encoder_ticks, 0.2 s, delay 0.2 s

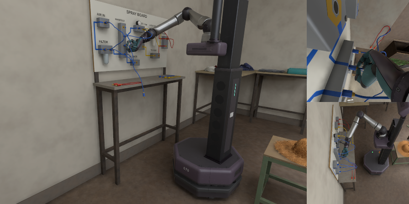R joints 20 66 60 95 12 15 111, 565 370 1054, 35 93 8, -20 16 -97, 0, tips 14 36 105, 19 53 107, 6 45 67, -10 41 59, -22 41 53. Torso joints 762. Base. Camera -671 1207 996, 71 -66 -25, -67 -74 2
2273,2795,2736,3131,2183,2215,3311,0,14,36,105,19,53,107,6,45,67,-10,41,59,-22,41,53,762,0,0,2048

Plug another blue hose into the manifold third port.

2281,2791,2735,3139,2187,2218,3305,17,19,23,107,17,67,108,6,44,75,-10,40,65,-22,40,58,762,0,0,2047
